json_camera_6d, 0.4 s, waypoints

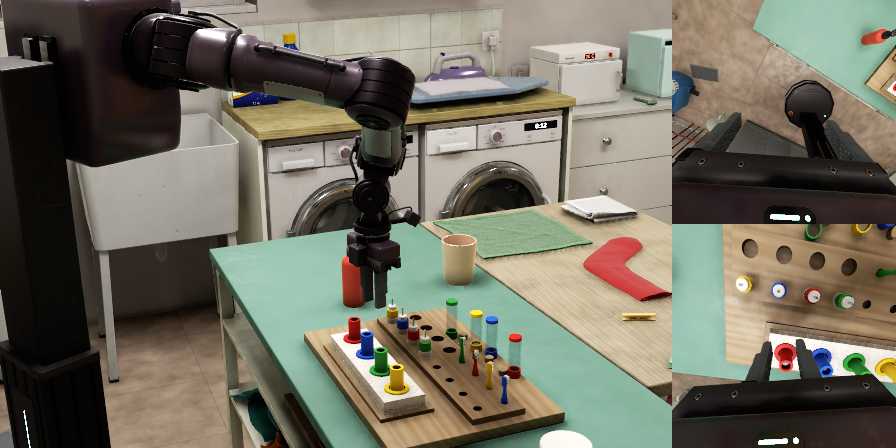R 72 140 1715, 3 95 32, 55 25 -80, 30. L -375 -360 1955, 3 95 32, 69 21 -69, 110. Base. Camera 809, -3 -95 -32
{"right": {"position": [0.072, 0.140, 1.715], "rotation": [0.837, -0.200, 0.509, 0.546, 0.248, -0.801], "gripper": 0.030}, "left": {"position": [-0.375, -0.360, 1.955], "rotation": [0.721, -0.244, 0.648, 0.692, 0.210, -0.691], "gripper": 0.110}, "base": [0.000, 0.000, 0.000]}

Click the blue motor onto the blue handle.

{"right": {"position": [0.127, 0.141, 1.755], "rotation": [0.837, -0.199, 0.509, 0.546, 0.247, -0.801], "gripper": 0.030}, "left": {"position": [-0.374, -0.360, 1.956], "rotation": [0.721, -0.244, 0.648, 0.692, 0.210, -0.691], "gripper": 0.110}, "base": [0.000, 0.000, 0.000]}
